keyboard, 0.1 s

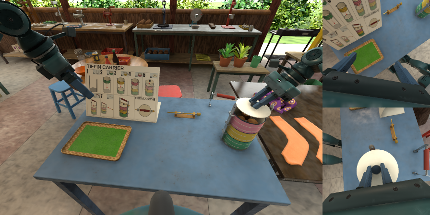R 369 337 428, -53 85 5, 5 -3 100, 24. L -255 237 387, 31 92 23, 64 -2 -77, 109. Base. Head 0 40. Camera 1389, 0 64 77, 100 0 0

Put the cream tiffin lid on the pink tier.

R> f7 s1 x24
